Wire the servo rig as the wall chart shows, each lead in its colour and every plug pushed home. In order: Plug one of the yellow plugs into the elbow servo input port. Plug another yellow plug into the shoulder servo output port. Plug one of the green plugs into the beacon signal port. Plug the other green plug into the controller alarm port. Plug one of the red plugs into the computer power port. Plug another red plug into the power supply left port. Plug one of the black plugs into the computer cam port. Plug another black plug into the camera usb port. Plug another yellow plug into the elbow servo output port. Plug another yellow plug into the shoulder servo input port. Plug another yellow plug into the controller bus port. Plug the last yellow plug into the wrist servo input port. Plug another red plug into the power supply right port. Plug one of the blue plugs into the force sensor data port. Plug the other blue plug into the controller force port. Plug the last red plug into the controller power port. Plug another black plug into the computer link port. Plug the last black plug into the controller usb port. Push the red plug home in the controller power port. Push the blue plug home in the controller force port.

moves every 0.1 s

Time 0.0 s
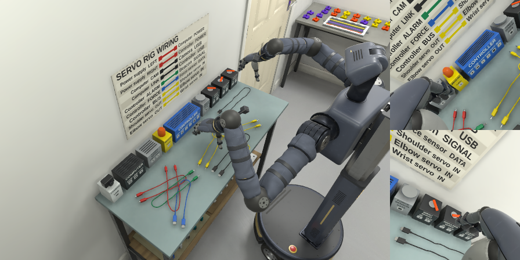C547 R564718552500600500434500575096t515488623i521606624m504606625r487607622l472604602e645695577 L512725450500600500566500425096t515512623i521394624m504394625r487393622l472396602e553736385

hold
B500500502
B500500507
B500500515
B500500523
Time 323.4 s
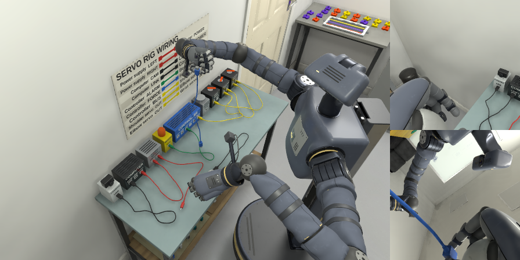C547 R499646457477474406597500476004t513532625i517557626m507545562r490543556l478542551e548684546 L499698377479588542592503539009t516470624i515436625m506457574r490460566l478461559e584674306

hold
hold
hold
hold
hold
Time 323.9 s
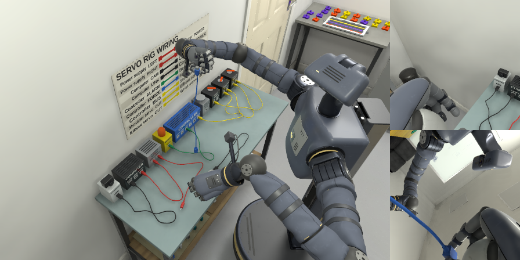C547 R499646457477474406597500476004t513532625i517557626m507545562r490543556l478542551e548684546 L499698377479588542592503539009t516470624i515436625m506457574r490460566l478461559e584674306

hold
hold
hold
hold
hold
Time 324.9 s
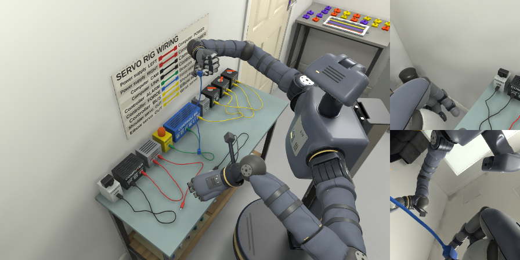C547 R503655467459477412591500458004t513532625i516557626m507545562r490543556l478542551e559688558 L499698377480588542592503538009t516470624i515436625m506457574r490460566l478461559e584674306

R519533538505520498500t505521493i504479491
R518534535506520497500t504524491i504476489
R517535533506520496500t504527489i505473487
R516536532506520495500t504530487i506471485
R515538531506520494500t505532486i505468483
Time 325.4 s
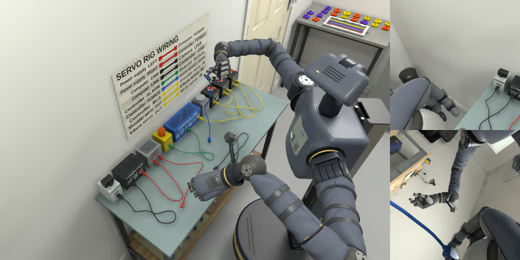C547 R511675487426489433567500426003t513533624i517557626m507545562r490543556l478542551e592694575 L499698377480588542592503539009t516470624i515436625m506457574r490460566l478461559e584674306

R514540530506520493500
R513542527505520492500
R511543524505519491500
R510544521505519490500
R510545521505520489500e539500496
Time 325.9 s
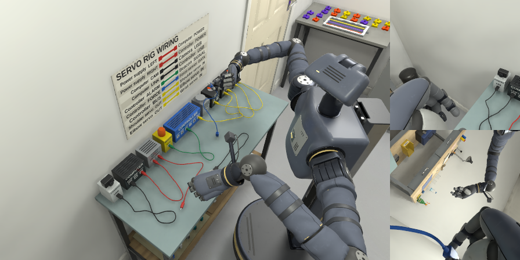C547 R517700502406509466534500406003t513533624i516557626m507545562r490543556l478542551e621696577 L499698377480588542592503539009t516470624i515436625m506457574r490460566l478461559e584674306

R510545521504521488500e535498494
R509544521502520488500
R509545520502520487500
R509545520501520486500
R508545520500520486500
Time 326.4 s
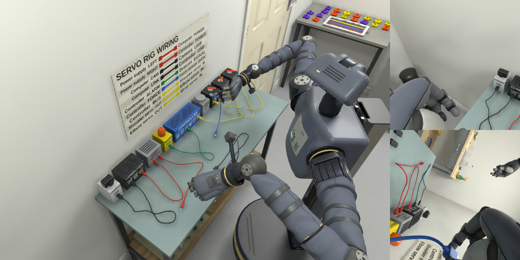C547 R522726515405532504496499400003t512533624i516557626m507545562r490543556l478542551e635690573 L499698377479588542592503539009t516470624i515436625m506457574r490460566l478461559e584674306

R507545521499521486500
R508545522498521486500
R507545522496520485500
R507545522495520485500
R506546523494520485500
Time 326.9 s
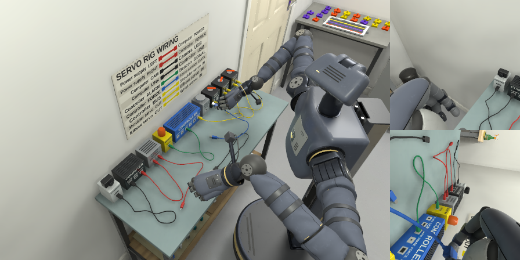C547 R526752528426558534458499409003t512533624i516557626m507545562r490543556l478542551e628682574 L499698377479588542592503539009t516470624i515436625m506457574r490460566l478461559e584674306

R504545524493521485500
R501543525492520486500
R498538524491518488500
R496533523492515490500
R492531525495509494500
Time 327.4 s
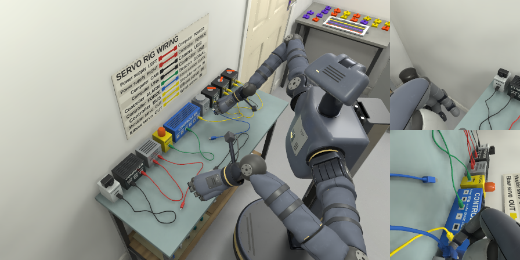C547 R526774542454577544430500428003t512533624i516557626m507545562r490543556l478542551e619690576 L499698377479588542592503539009t516470624i515436625m506457574r490460566l478461559e584674306

R488528526498504498500
R488520521t506525491i505475489
R489511515t506521493i504478491
R494504507t505519494i503481492
Rt504516495i503483494
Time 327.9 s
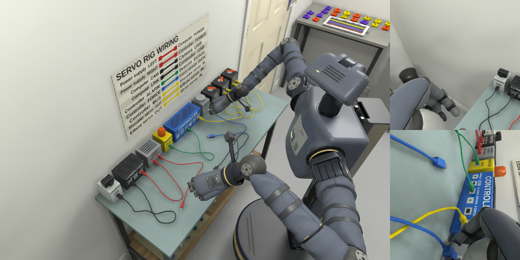C547 R521782551456578544429499429004t514532625i516557626m507545562r490543556l478542551e615695577 L499698377479588542592503539009t516470624i515436625m506457574r490460566l478461559e584674306

R500499500
hold
hold
R499500501496497499500
R499500502493495498500
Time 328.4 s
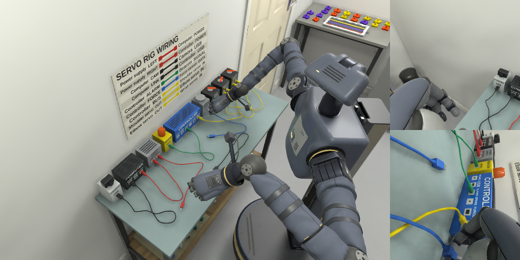C547 R521782551455580540431498427004t514532625i516557626m507545562r490543556l478542551e615695577 L499698377479588542592503539009t516470624i515436625m506457574r490460566l478461559e584674306

R499500502492494498500
R499499502492494498500
R497499503495497499500
R497500502498499500500t502516495
hold
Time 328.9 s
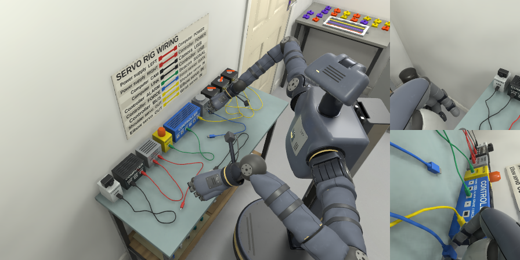C547 R520782552455584529436492424004t514532625i516557626m507545562r490543556l478542551e615693577 L499698377479588542592503539009t516470624i515436625m506457574r490460566l478461559e584674306

R499500500
hold
hold
hold
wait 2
R502499500500498501500
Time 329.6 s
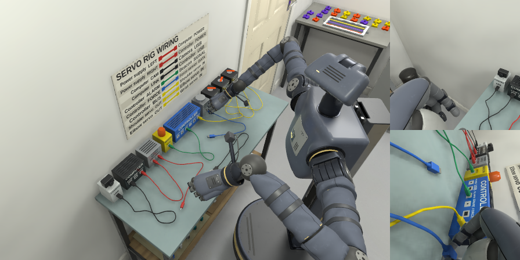C547 R520782552455584529436492424004t514532625i516557626m507545562r490543556l478542551e614693577 L499698377479588542592503539009t516470624i515436625m506457574r490460566l478461559e584674306

R503499501499496501500
R501499502
R499500502t501516495i503482493
R497500502
R497501502
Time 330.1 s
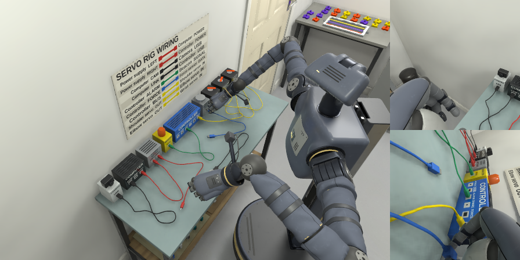C547 R519782553453584527439491421004t513532625i516557626m507545562r490543556l478542551e615693577 L499698377479588542592503539009t516470624i515436625m506457574r490460566l478461559e584674306

R497500502
R497500502
hold
Rt504519494i503480492
Rt504523492i503477490
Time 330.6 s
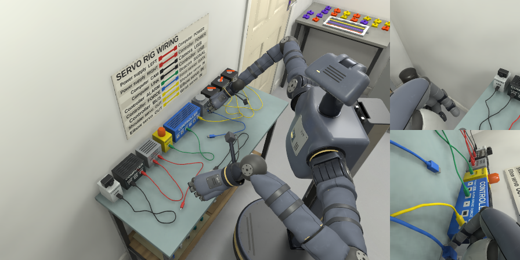C547 R519782553453584526439491421004t512532625i518557626m506545562r490543556l478542551e614693577 L499698377479588542592503539009t516470624i515436625m506457574r490460566l478461559e584674306

Rt504525491i503475488
Rt504518494i499483492
Rt505519494i500481492
Rt507523492i502479490
Rt508525492i504477490
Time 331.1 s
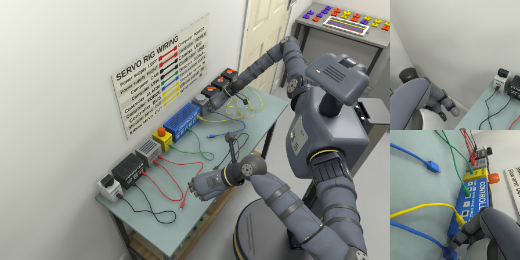C547 R519782553453584526439491421004t512531625i516556626m506545562r490543556l478542551e614693577 L499698377479588542592503539009t516470624i515436625m506457574r490460566l478461559e584674306

Rt507529489i505473487
R502500499t506526490i502476488
R504499498t507529489i505473487
R504499498
R503499500t506521493i503481492
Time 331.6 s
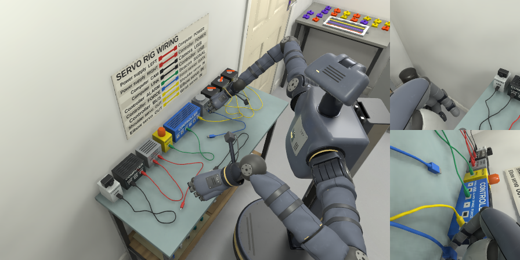C547 R520782552453584527439491421004t512532625i516556626m506545562r490543556l478542551e615693577 L499698377479588542592503539009t516470624i515436625m506457574r490460566l478461559e584674306

Rt505517495i502485494
R501500500t505517495
hold
hold
hold
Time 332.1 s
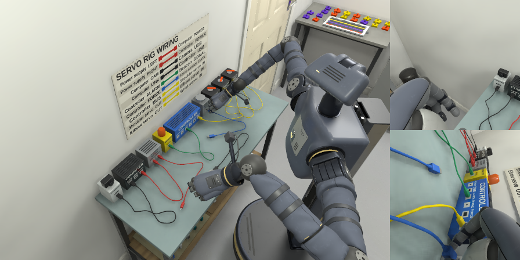C547 R520782553453584527439491421005t514531625i516557626m506545562r490543556l478542551e615693577 L499698377479588542592503539009t516470624i515436625m506457574r490460566l478461559e584674306

hold
hold
R501501498502500500500
R500501497504501501500
R499500498
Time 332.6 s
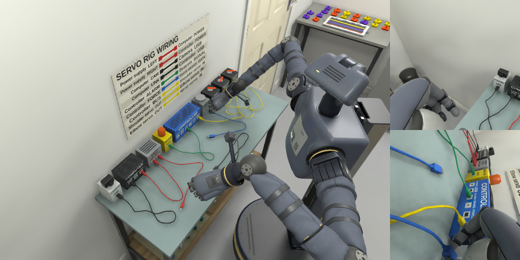C547 R520782552453583529438493422005t514531625i516557626m506545562r490543556l478542551e615693577 L499698377479588542592503539009t516470624i515436625m506457574r490460566l478461559e584674306

R497500501
R497501502
R497500502
R497499502t502517495
R497500502
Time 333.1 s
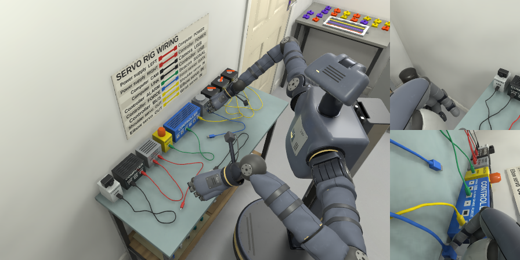C547 R519782553453583530438493422005t514531625i516557626m506545562r490543556l478542551e614694577 L499698377479588542592503539009t516470624i515436625m506457574r490460566l478461559e584674306

hold
hold
hold
hold
R500499502502500499500
